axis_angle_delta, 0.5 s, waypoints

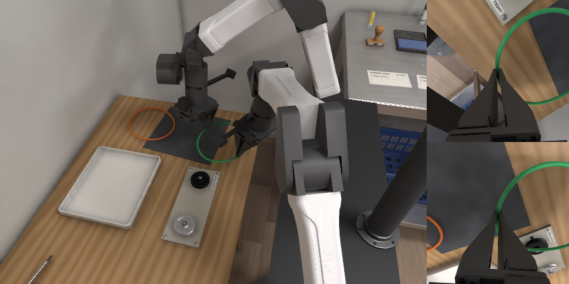R 387 -234 61, 0 17 -99, -83 55 9, 4. L 281 -141 66, 17 -10 -98, 84 -51 20, 4. Camera 194 410 707, 19 -66 -73, -97 -24 -3

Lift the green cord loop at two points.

right position: 0.0 1.2 0.3; rotation: -0.14 0.01 0.99 2.1; gripper: 0.2
left position: 0.2 1.7 -0.3; rotation: 0.29 -0.12 0.95 1.5; gripper: 0.2
